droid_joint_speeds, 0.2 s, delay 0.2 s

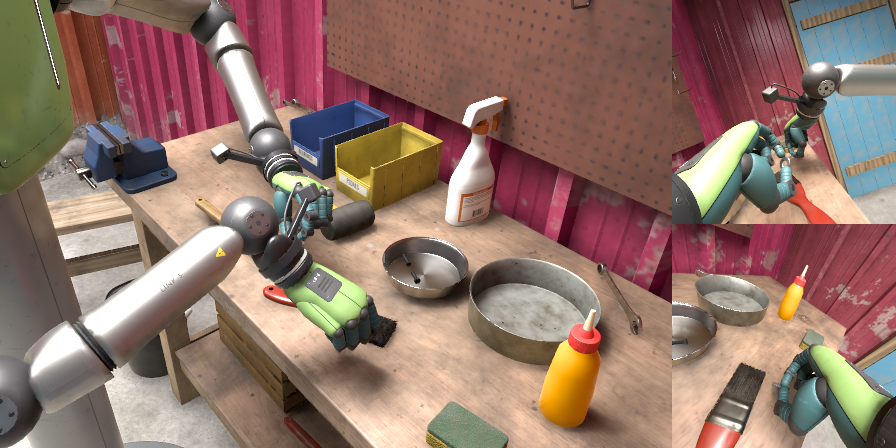R joints 21 16 -45 103 -10 -82 78, 537 -69 43, 18 19 -97, 89 -45 8, 0, tips 17 36 106, 19 52 108, 6 44 68, -10 41 61, -21 40 55. L joints 46 55 -89 108 53 15 20, 444 49 104, 16 -72 -68, -58 49 -65, 6, tips 18 -31 107, 18 -61 108, 6 -44 69, -10 -41 61, -21 -40 55. Camera 570 -672 636, -8 83 -56, 100 10 0

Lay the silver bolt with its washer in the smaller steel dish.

[-0.26, 0.23, 0.04, 0.26, 0.14, 0.70, 0.07, 1.00, 0.000, 0.000, 0.000, 0.000, 0.000, 0.000, 0.000, 0.000, 0.000, 0.000, 0.000, 0.000, 0.000, 0.000, 0.000, 0.11, -0.12, -0.15, -0.17, -0.13, 0.18, 0.15, 0.98, 0.000, 0.000, 0.000, 0.000, 0.000, 0.000, 0.000, 0.000, 0.000, 0.000, 0.000, 0.000, 0.000, 0.000, 0.000]
